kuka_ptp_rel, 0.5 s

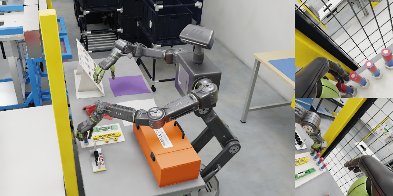R joints 81 43 -55 106 68 -78 27, 539 -131 272, 16 8 -98, 85 49 18, 96, tips 15 -12 123, 21 106 124, 4 106 125, -13 107 122, -28 104 102. L joints 77 15 -79 52 52 -60 43, 698 109 53, -1 -1 -100, -100 0 1, 24, tips 15 -27 125, 24 -66 125, 6 -67 125, -10 -40 66, -22 -39 60. Torso joints 421. Base. Camera 758 1541 1257, -23 -80 -55, -97 25 3

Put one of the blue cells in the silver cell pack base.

L: PTP_REL {A1 -0.12, A2 0.85, A3 0.10, A4 0.17, A5 -0.12, A6 0.25, A7 -0.73}
L: GRIP(26.9)
